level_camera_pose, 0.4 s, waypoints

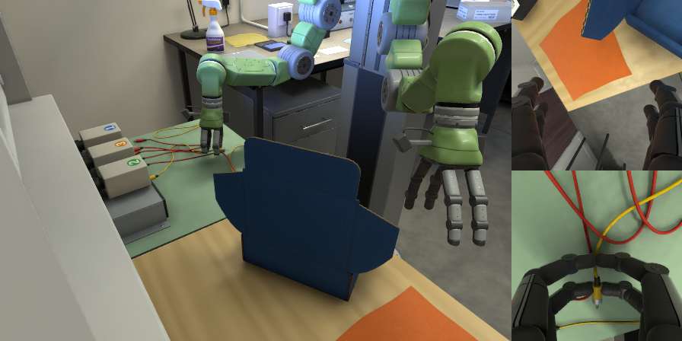R -150 585 981, -7 99 -15, 4 16 99, 0, tips 19 -6 131, 18 6 132, -18 11 128, -18 -11 129. L 290 400 451, -4 94 -34, -3 34 94, 126, tips 18 74 147, 18 -74 147, -18 -74 147, -18 74 147. Base. Camera 619, -1 55 83, 100 2 0
R463646495493599485504516599000t500500500i500500500m500500500r500500500 L573600363496594466497534594126t500500500i500500500m500500500r500500500 B500500500

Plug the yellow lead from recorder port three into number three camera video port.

R463651496495599489505512599000t500520482i500469472m500474481r500527479
